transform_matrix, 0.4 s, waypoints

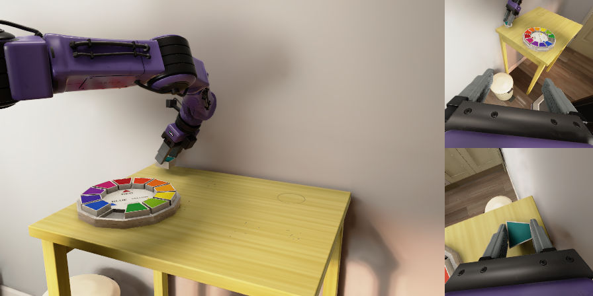R 576 -534 47, 44 41 -80, 68 -73 0, 44. L 448 36 250, 4 -83 -56, -100 1 -10, 94. Camera -555 -445 382, 94 -21 -27, -22 -98 0
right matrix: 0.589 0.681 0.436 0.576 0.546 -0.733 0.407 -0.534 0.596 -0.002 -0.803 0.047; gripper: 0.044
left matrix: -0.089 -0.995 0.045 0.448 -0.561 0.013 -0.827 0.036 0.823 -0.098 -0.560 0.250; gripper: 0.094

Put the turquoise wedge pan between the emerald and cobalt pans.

right matrix: 0.544 0.737 0.402 0.524 0.592 -0.676 0.438 -0.510 0.595 0.000 -0.804 0.086; gripper: 0.039
left matrix: -0.089 -0.995 0.045 0.447 -0.561 0.013 -0.828 0.036 0.823 -0.099 -0.560 0.250
